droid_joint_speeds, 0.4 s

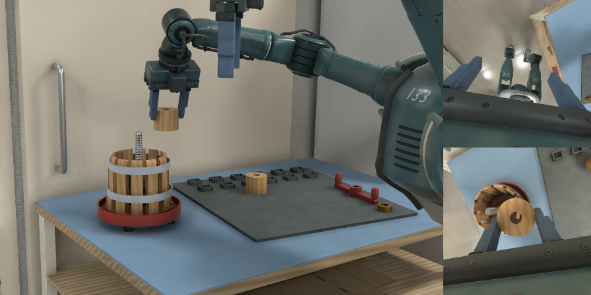R joints 106 47 -93 74 -105 101 84, 574 -395 252, 17 -34 -92, -88 -48 1, 54. L joints 151 25 -119 87 -38 97 -129, 398 125 415, 0 0 -100, 0 -100 0, 110. Torso joints 397. Base. Camera 326 1071 508, 8 -97 -22, -100 -9 2

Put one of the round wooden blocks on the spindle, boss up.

[-0.02, -0.12, 0.00, -0.19, -0.01, -0.03, -0.06, 0.59, -0.01, 0.00, 0.00, 0.00, 0.00, 0.00, -0.01, 0.00, 0.000, 0.000, 0.000, 0.000]
